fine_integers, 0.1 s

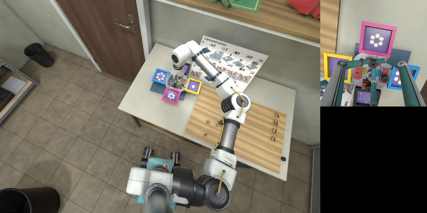R 638 -17 105, 0 0 -100, 52 85 0, 20, tips 0 -18 198, 14 7 198, -14 8 198. Base. Camera 138 4 958, 35 6 -93, 16 -99 0
63784,-1712,10461,-8471,-30226,47,2044,0,-1782,19841,1402,686,19842,-1444,785,19830,0,0,0

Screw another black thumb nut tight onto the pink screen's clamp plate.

63786,-1741,10641,-7550,-30494,162,708,0,-1882,19842,1302,686,19842,-1444,685,19830,-1,4,-1
